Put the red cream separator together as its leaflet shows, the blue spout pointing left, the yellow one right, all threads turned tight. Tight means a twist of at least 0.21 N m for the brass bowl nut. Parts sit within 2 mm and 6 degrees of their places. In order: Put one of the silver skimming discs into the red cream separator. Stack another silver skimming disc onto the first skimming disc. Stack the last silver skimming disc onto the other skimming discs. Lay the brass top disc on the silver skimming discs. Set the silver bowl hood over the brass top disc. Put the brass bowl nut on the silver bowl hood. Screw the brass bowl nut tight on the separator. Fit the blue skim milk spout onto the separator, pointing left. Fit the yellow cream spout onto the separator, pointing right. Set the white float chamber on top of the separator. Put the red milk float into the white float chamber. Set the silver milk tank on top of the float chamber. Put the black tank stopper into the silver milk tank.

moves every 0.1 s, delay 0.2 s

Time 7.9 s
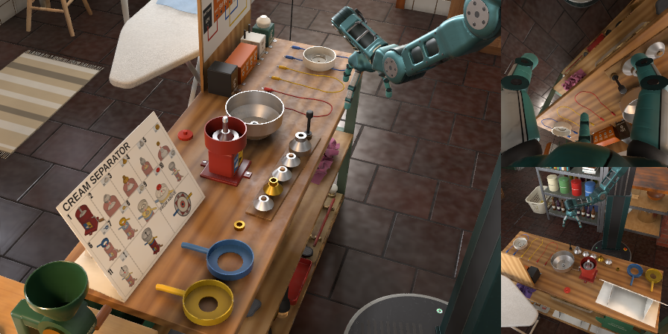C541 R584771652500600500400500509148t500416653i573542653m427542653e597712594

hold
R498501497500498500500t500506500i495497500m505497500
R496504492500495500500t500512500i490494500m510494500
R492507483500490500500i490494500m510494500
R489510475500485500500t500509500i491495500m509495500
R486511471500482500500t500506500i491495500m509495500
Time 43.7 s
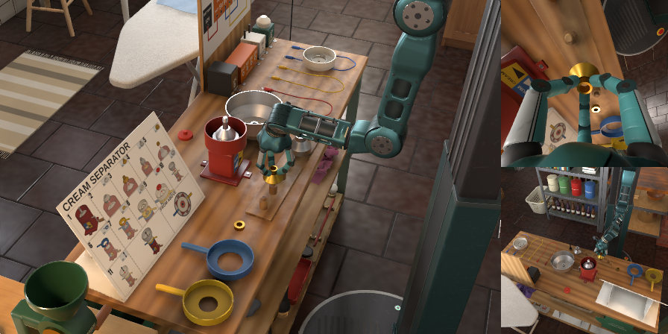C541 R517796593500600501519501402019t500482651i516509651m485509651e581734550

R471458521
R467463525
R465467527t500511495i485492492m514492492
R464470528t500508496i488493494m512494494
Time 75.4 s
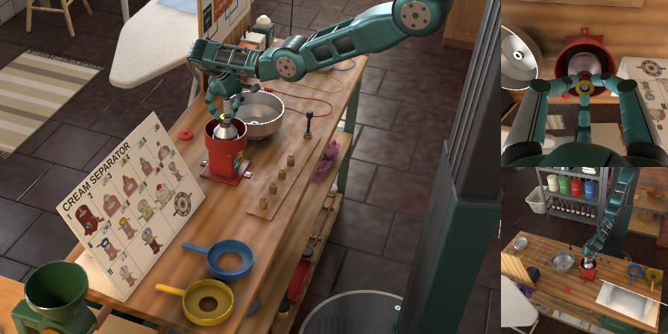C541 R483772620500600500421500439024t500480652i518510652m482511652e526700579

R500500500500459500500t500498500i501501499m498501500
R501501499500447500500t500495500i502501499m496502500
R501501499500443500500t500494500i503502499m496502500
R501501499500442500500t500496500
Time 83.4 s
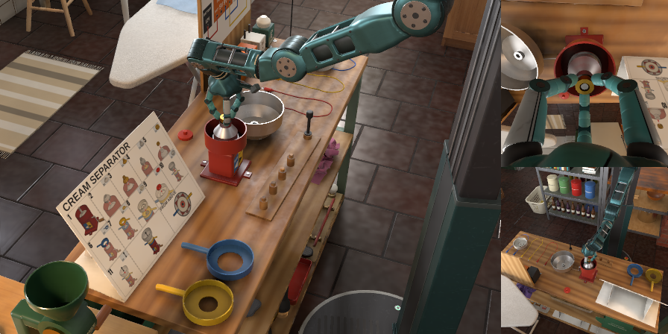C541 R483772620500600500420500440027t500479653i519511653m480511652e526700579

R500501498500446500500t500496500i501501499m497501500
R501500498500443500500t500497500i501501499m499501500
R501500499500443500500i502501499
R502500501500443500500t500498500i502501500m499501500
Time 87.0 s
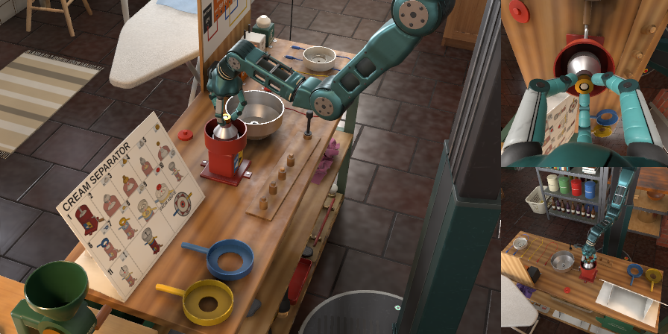C541 R483772620500600500568500426028t500478653i519511653m480512653e550722571

R500500500500553500500t500520490i478487487m523487486
R500500500500557500500t500522489i477486486m525486484
R500500500501558499500m524486485
R500499500501558499500
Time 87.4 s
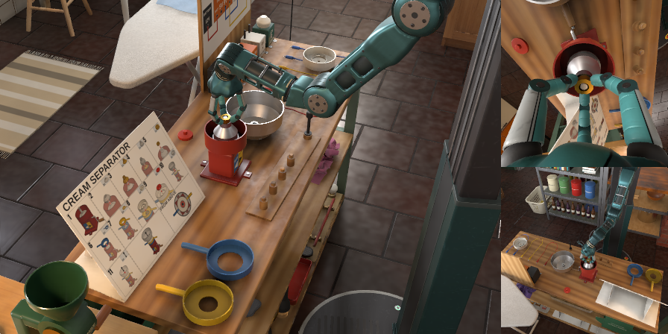C541 R483772619500600499519499402024t500479652i517510652m482510652e545720571

R500499501501557500500i478487486m524486485
R500499501500556500500t500520490i479487487m523486486
R500499501500542500500t500510496i489494495m512493494
R500499501500521500500t500499500i499500500m500500501
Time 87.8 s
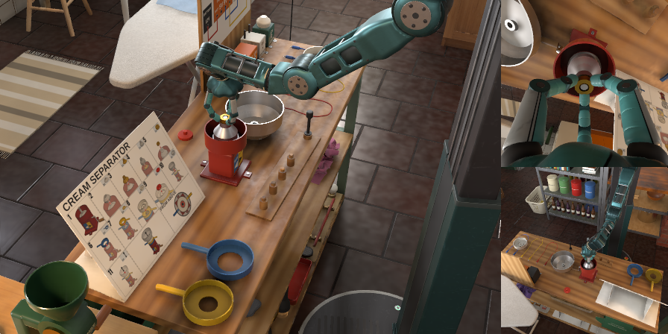C541 R483772619500600500440500420024t500480652i517510651m482510652e533709575

R501499501500506500500i501500500m499500500
R501499501500501500500t500498500i501501500m499501500
R500500501500487500500t500498499i501501499m499501499
R499500501499465500500t500497500i502501499m498501499
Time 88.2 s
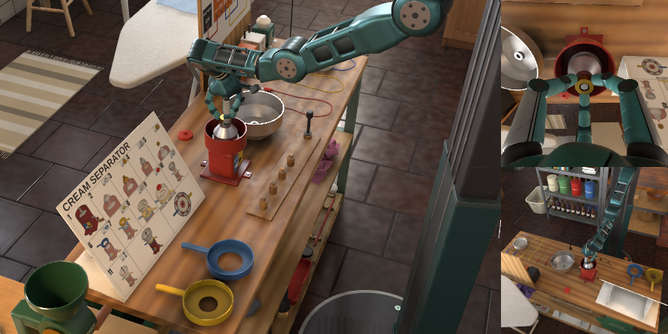C541 R483772619500600500420500440028t500478653i519511652m480512653e526700579

R500501500499449500500t500496500i503502499m497502499
R501500500500444500500i504502500m497502500
R501500498500443501500
R500500499500442501500t500499500
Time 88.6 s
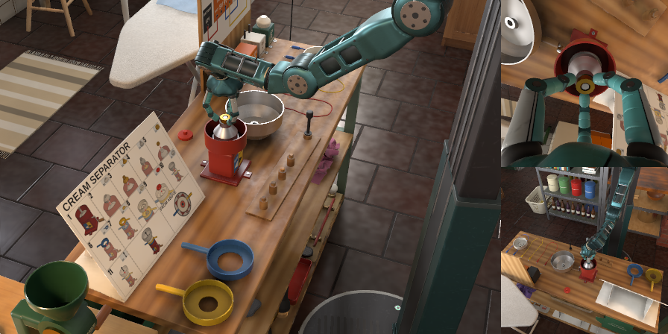C541 R483772620501600499460500408034t500475652i522512651m478513652e532709575

R500500500500442500500i500500501
R500500501500442500500
R500500501500455501500t500505500i496498500m504497500
R500500501500477501500i492495500m508495500
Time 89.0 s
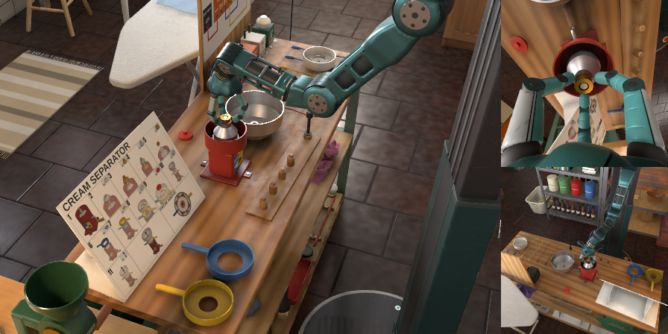C541 R483772619501600500541499409038t500473652i524514652m477513652e545720571

R500500500500492501500i496497500m504498500
R501501499t500505500i496498500
R501501499500512500500t500505500i500500499m499500499
R501501500500534500500t500504498i494497497m506496497
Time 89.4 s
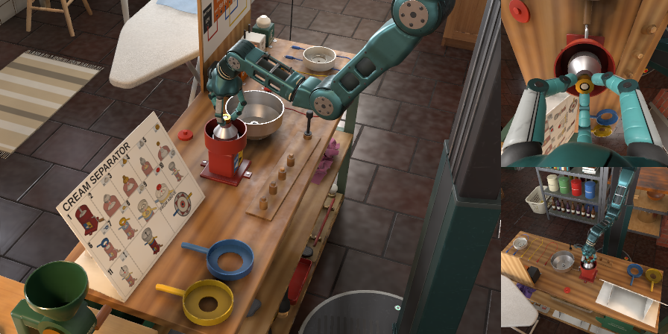C541 R483772620500600500568500427028t500478652i519511653m480511653e549722571

R500501499500551500500t500512494i483491491m518490491
R500500499500557500500t500520489i475485485m527484484
R500499500500558499500t500522488i473485483m528484482
R500499500500558499500t500522488i473485483m528484482
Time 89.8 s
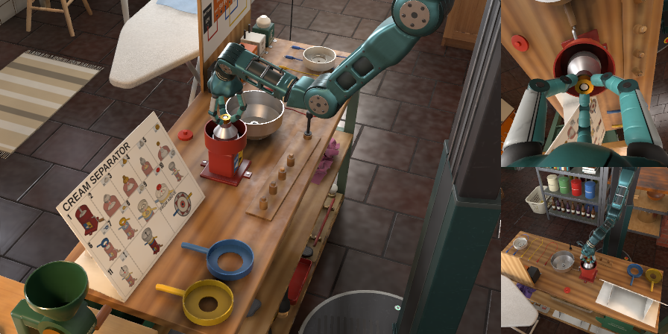C541 R483772620500600500523500403025t500479652i517510651m482511652e546720570

R500499501501557500500
R500499501501556500500
R500499500500545500500
R500498501500524500500
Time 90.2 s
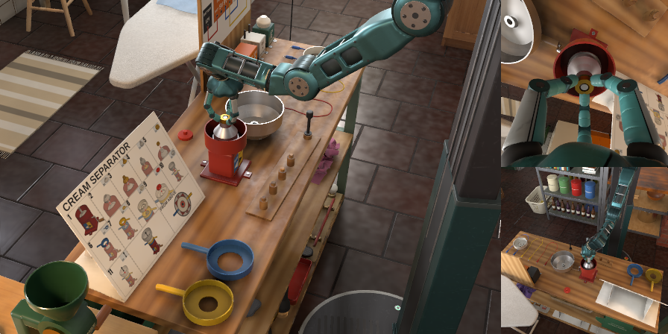C541 R483772619500600500444500417023t500480651i517510651m482510652e533710574

R500498501500508500500
hold
hold
R501499501500500500500t500512495i484491492m516490492
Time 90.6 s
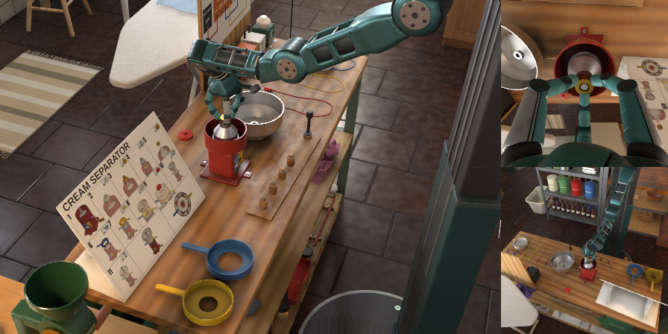C541 R483772619500600500420500439023t500480652i517510651m482510652e526701579

Rt500501500i498499500m502499500
R500499501500501500500t500499500i501500500m499500500
R500499501500498500500t500499500i501501500m499501500
R500500501500479500500t500498499i501501499m499501499
R500500500500458500500t500498499i501501499m498501499
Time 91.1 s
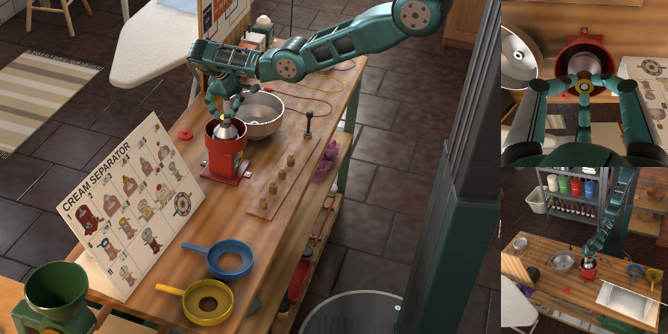C541 R483772619500600500420500440027t500479652i519511653m481511653e526700579

R501501499500446500500t500497500i501501499
R501500499500443500500t500498500m498501500
R501500499500443500500i501501500
R501500500500443500500t500498500i502501500m498501500
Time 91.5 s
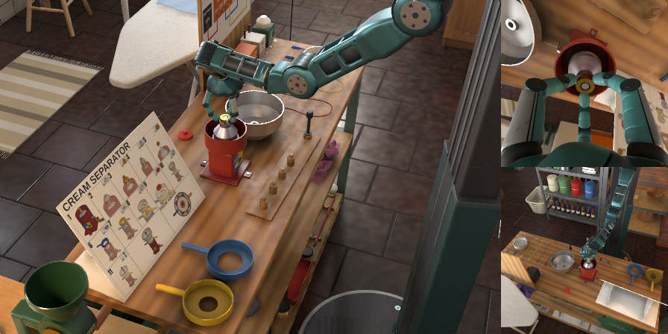C541 R483772620500600500458500409031t500476651i521512652m479512652e534711574

R501501500500442500500t500498501m498501501
R500500500500445500500t500500501i499500501m500500501
R500500501500463501500t500507501i494496501m506497501
R500500501500484501500t500502499i498499499m503499499
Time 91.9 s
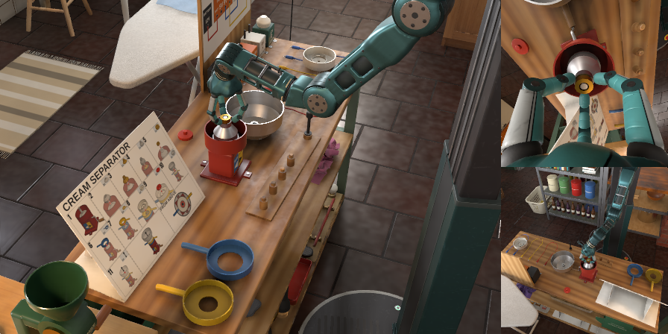C541 R483772619501600500539499408035t500474652i522513652m477513652e546720570

R500501500500495500500t500510497i488493495m512493495
R500500499500501500500t500501500i497498500m501500500
R500500499499520500500t500501500i499499500m502499499
R501500499499542500500t500509496i488493494m513493494
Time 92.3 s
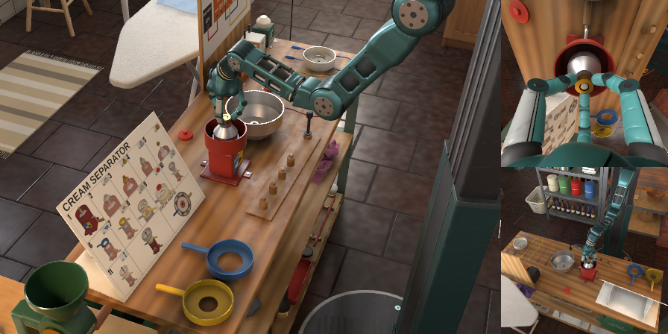C541 R483772620500600501568500427028t500478652i519511651m480511652e550722571

R500500500500555500500t500517492i480489488m521488488
R499500500501558500500t500520490i478487486m523486486
R499499500501558500500t500521489i476486485m525485484
R500499501501558500500i475486483m526485483
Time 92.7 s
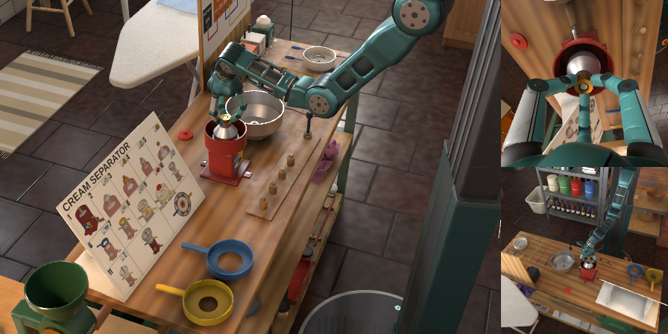C541 R483772619500600499525499403025t500479652i517510651m482511652e545720571

R500499501500557499500
R500499501500554499500t500518491i479487487m522487487
R500498501500538500500t500508497i491494496m510494496
R501498501500518500500t500499500i500500501m500500501
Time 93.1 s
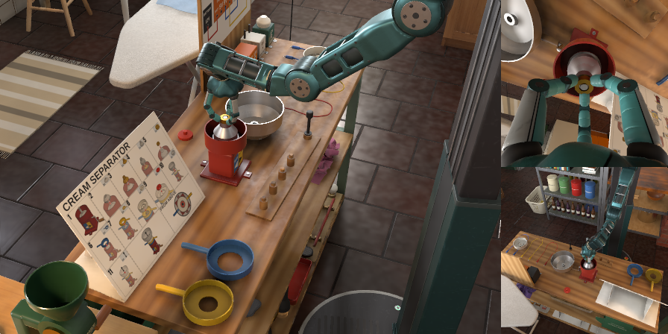C541 R483772619500600500445500416024t500480651i517510651m482510651e532708575

Rt500499500i501500500m499501500
Rt500498499i501501499m499501499
R500500501499483500500t500498500i501501499m499501499
R499501501499461500500t500497500i501501499m499501499
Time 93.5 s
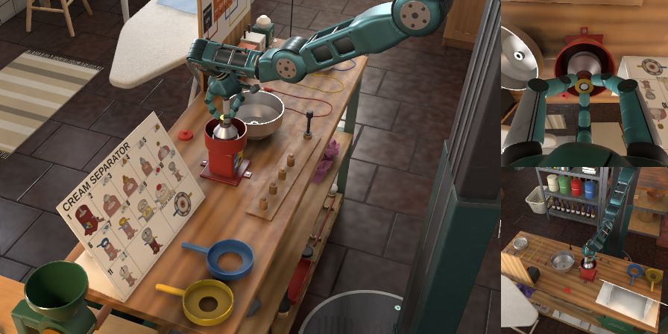C541 R483772619500600500420501440027t500478652i519511652m480511653e526700579

R500501500500447500500
R501500499500443500500t500499500i500500499
R501500498500443501500
R501500499500442501500i501501500
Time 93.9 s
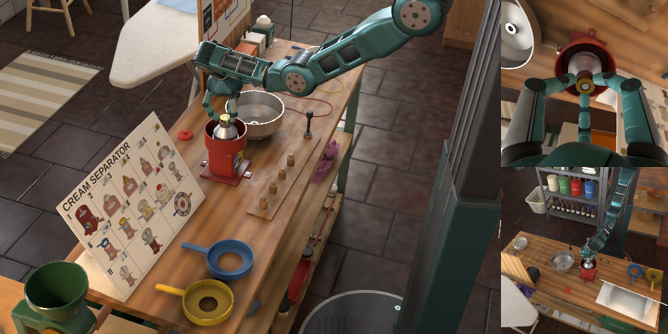C541 R483772620501600499455500411032t500475652i521512651m479512651e533710574

R501500501500442500500t500499501i502501501m499501501
R500500501500443500500i502501502
R500500501500459501500t500503501i497498502m504498501
R500500500500480501500t500505500i497498501m503498501
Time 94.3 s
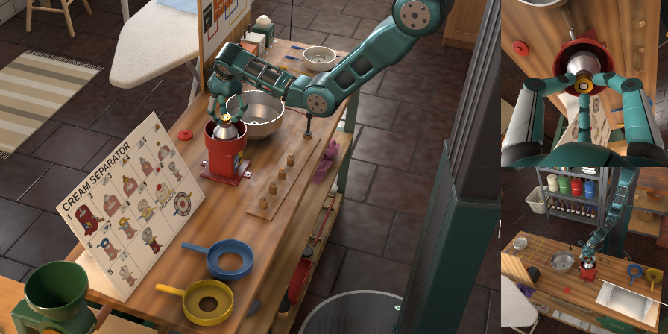C541 R483772619501600500536499407033t500475652i521512651m478512651e546720571

Rt500505500i496497500m504498500
Rt500505500i495497500m501500500
R501501500500516500500t500506497i492495496m508495496
R501501500500538500500t500514493i482489490m518489490
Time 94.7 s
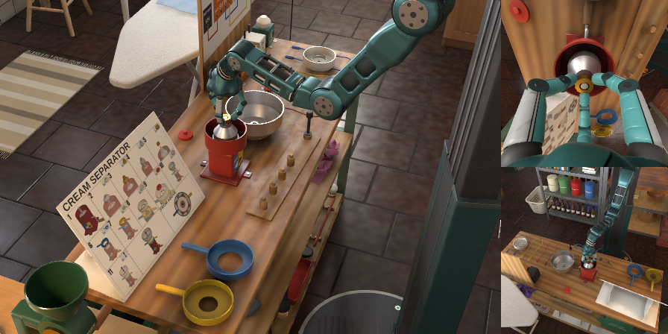C541 R483772620500600500568500427028t500478653i519511653m480511653e550722571

R500501499500553500500t500520489i476486484m525485484
R499500499500557500500t500521489i476486484m526485484
R499500500500558500500t500521489i475486483m527484483
R500499500500558499500t500522489i474485483m527484483
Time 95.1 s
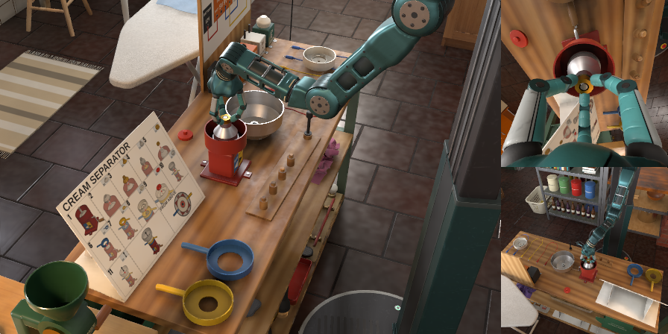C541 R483772620500600500529500404024t500479652i517510652m482511652e545720571

R499499500501557499500
R499499500501556499500t500521489i475486483m526485483
R500499500500542500500t500510496i487493494m513492494
R500499501500521500500t500499500i499500500m500500501
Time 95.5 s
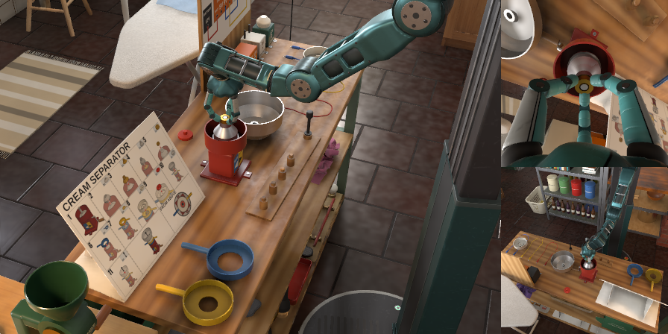C541 R483772619500600500449500414023t500480652i517510652m482510652e532709575

R500499501500507500500i501500500m499500500
Rt500498500i501500500m499501500
R500500501499487500500t500498499i501501499m498501499
R500500501499465500500t500497499i502501499m498501499
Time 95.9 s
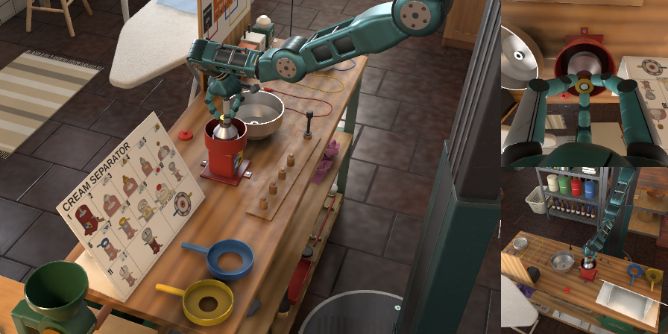C541 R483772619500600501420501440027t500478652i518511653m481511653e525700579

R500500500500449500500t500497500i502501499m497502500
R501500499500444500500m498501500
R501500499500443500500
R501500499500442500500i502501500
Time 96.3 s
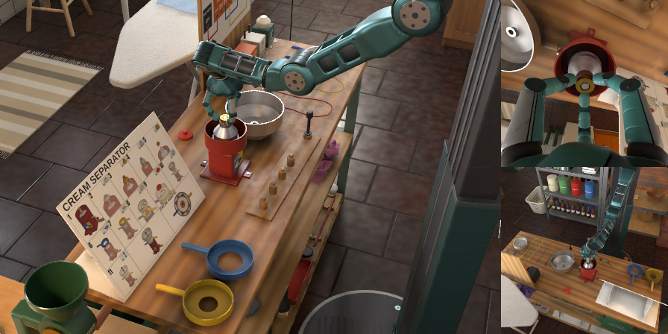C541 R483772620500600500451500413032t500475651i521512652m478512652e533709575

R501500500500442501500t500499500
R500501501500443501500i502501501m499500501
R500500501500455501500t500504501i496498501m504498501
R500500501500476500500t500507501i492495501m508496501
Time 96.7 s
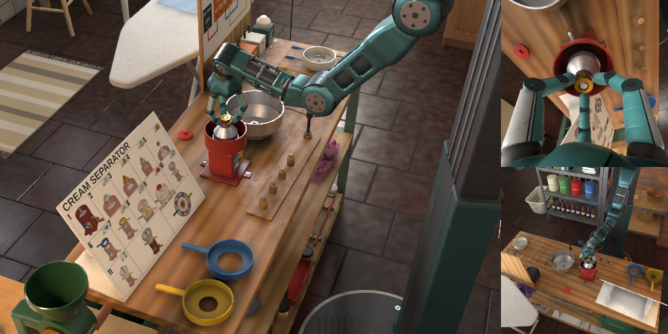C541 R483772619501600500531499405035t500474652i522513652m477513652e545720571

R500500500500492500500t500504500i496498500m505497500
R500501499500498500500t500506500i495497500
R501501499500506500500t500506497i492496496m509495495
R501501500500520500500t500511495i485492492m515491492
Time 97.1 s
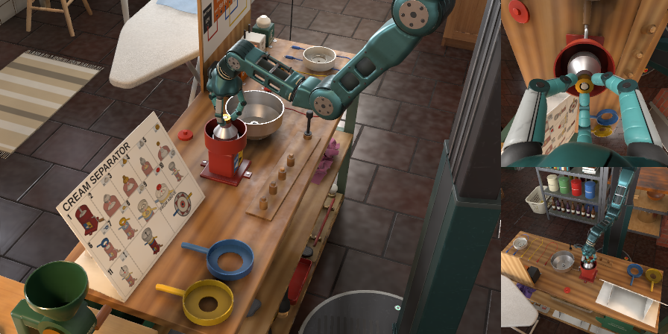C541 R483772620501600500568500426027t500478653i519511653m480511654e549722571

R501501500500530500500t500514493i483490490m518489490
R500500500500533500500t500512494i486492492m516491492
R500500500500533500500t500512494i485492492m516490491
R500499500500534500500t500513494i484491491m518489490
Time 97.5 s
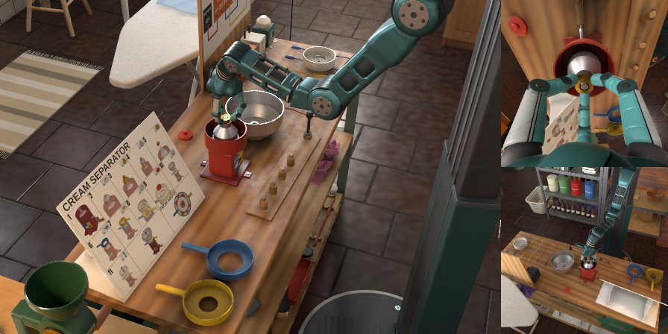C541 R483772620500600500549500413024t500479652i517510652m482511652e548721570

R500499500500534500500t500516492i480489488m521488488
R500499500500534500500t500519490i477487485m524486485
R500499500500534500500t500520490i476486485m526485484
R500499500500534499500
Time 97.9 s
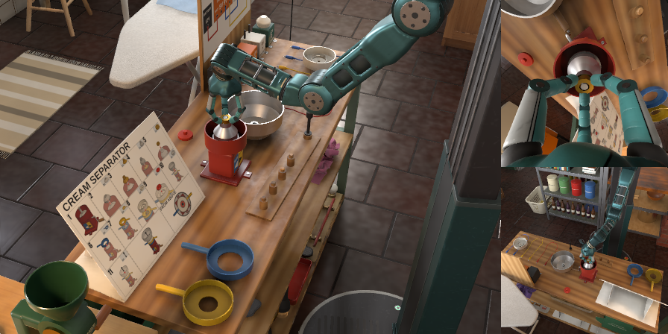C541 R483772620500600500503500400024t500480652i517510652m482511652e542717571

R500499500500534499500i475486484m526485483
R499499501501535500500
R500499501501528500500
R500499501500514500500
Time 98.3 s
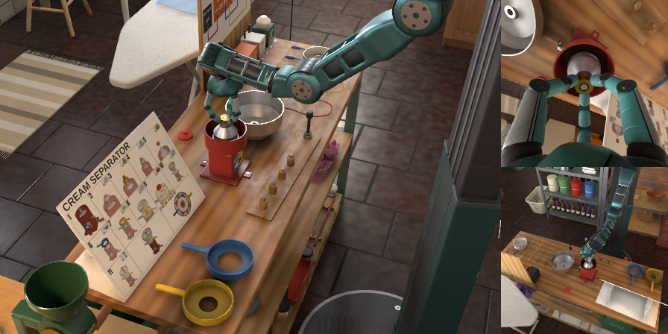C541 R483772619500600500456500410024t500480652i517510652m481511653e534711574

hold
hold
R500499501500513500500
R500500501500525500500
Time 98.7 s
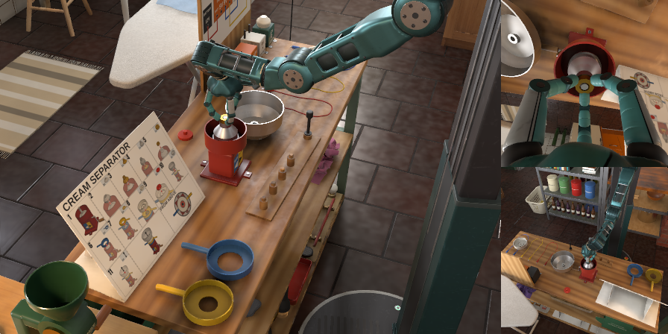C541 R483772620500600500436500423024t500480652i517510652m482511652e530706576

R500500501500530500500
R499500500500528500500
R498499500500518500500
R499499500500508500500
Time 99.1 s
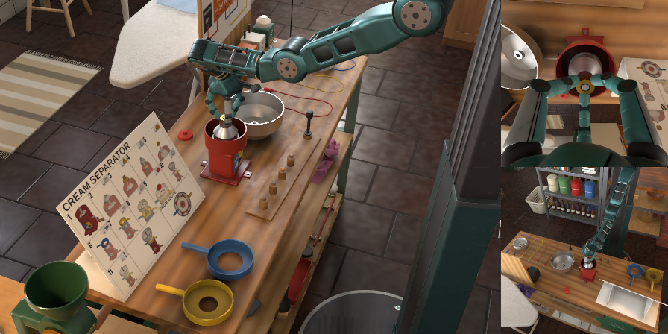C541 R483772620501600500418500442024t500482651i518510652m481511652e525699580

hold
hold
Rt500514493i480489489m520488489
Rt500505498i493496497m507496497
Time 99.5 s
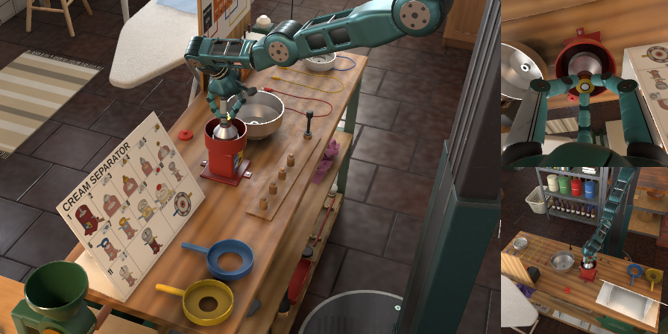C541 R483772620501600500410501456024t500481651i518510652m482510652e521691582

Rt500499500i501500500m499500500
Rt500499500
Rt500499500i501501500m498501500
Rt500498500i501501500m498501500
Rt500497499i502501499m497502499
Rt500497499i502501499
Rt500498500m499501500
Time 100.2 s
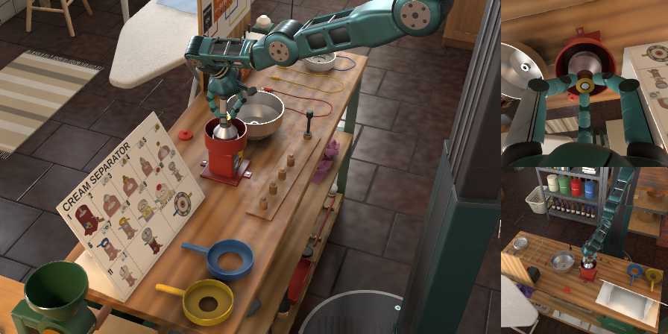C541 R483772620500600500410500456029t500478652i521512653m480512652e521691583

Rt500498501m499501501
hold
Ri501500501
Rt500499500
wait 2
R500495500500498500500
R500490499500495500500t500497500i502501500m498501500
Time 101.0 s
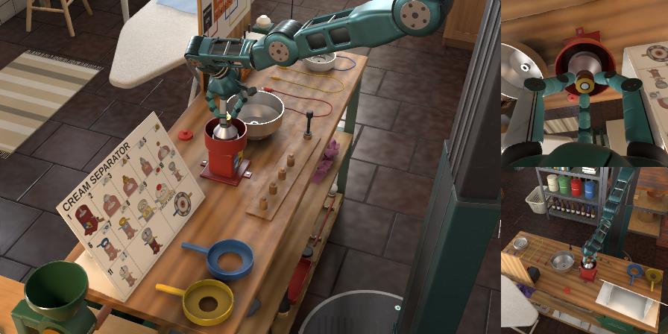C541 R483772620500600500410500456036t500474652i523513653m477513653e521691583

R500488495500490500500t500491500i507504500m493504500
R501489489500485500500t500486500i512507500m488507500
R502493479500482500500t500483500i515509500m485509500
R502498470500481500500t500482500i516509500m483510500
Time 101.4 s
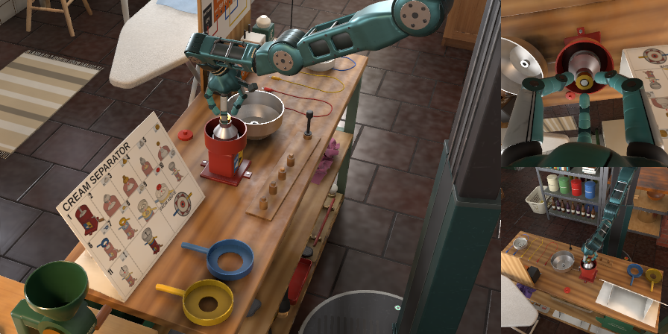C541 R483769619500600500413500450041t500471652i525514653m475514653e524698580

R503502462500480500500t500482500i517510499m483510499
R503506457500480500500t500482500i517510499m483510499
R503509451500482500500t500482500i517510500m483510500
R503511448500483500500t500483500i517510500m483510500
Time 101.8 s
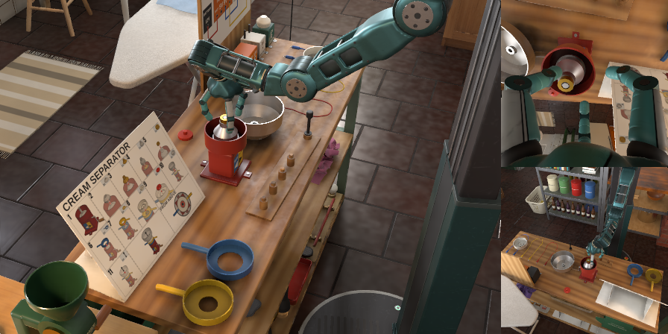C541 R483767608500600500430500428083t500449652i542524653m457525653e532711570

R503513446500486500500t500487500
R503515446499489500500t500490500m493504500
R503515446499490500500t500495500i503502500
R503516447499491500500
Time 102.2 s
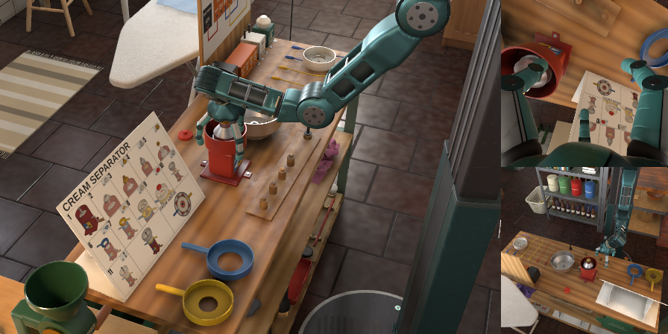C541 R484771586500600501450501414127t500428653i562536653m438536653e540720557

R503516447500491500500t500501500
R503516447500492500500
R504516446499492500500
R504516446499493500500
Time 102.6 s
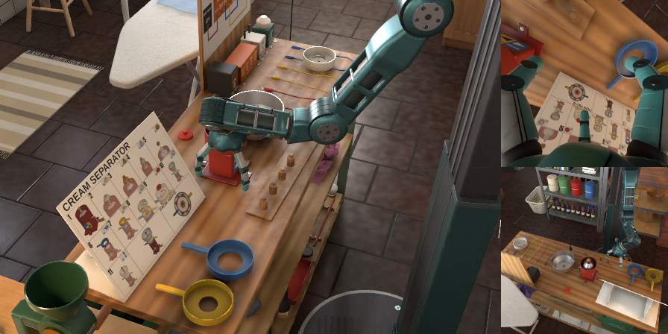C541 R485778564500600501462501408135t500423653i565538653m435538653e545723547

R503517447499494500500
R502517449
R502516455499503500500
R502514464500509500500
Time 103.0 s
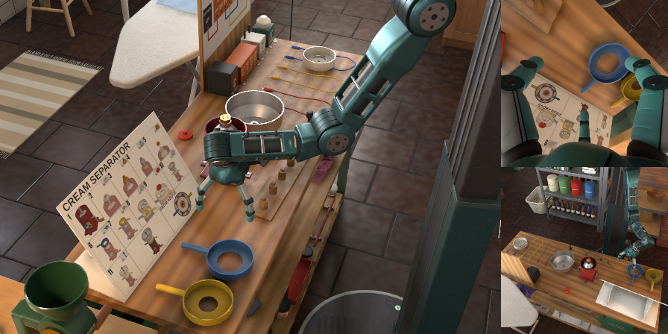C541 R487785541500600501472501404134t500424653i565538653m435538653e546724538

R501509478500509500500
R500505490499506500500
R500502497499504500500
R500501500
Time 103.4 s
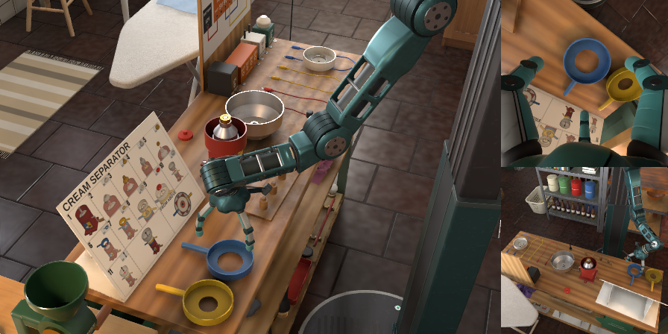C541 R487791526500600501464501407134t500424653i565538653m435538653e542720531

hold
hold
hold
hold
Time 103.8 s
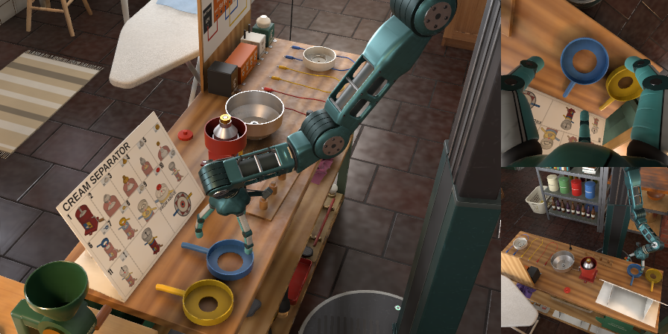C541 R488791525500600500461500408134t500424653i565538653m435538653e541719531

hold
R500502500
R500508500e499508500
R500517499e500517500
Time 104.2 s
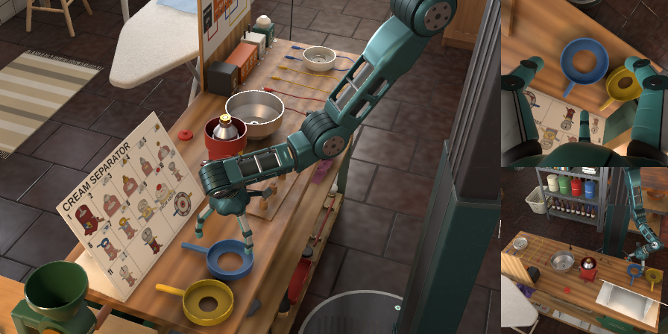C541 R488792525500600500461500408134t500424653i565538653m435538653e541719531

R500524500e499522500
R500526500e498521500
R500523500e499520500
R500521500e500520500
